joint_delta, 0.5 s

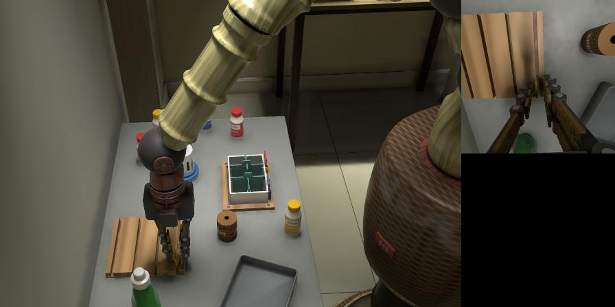R joints 16 31 33 81 0 34 -82, 615 -168 48, 0 0 -100, -91 41 0, 18. Torso joints 282. Base. Camera 797 497 914, -32 -68 -66, -90 44 -2

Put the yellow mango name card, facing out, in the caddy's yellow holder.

R500501499499500502500482 B500500500
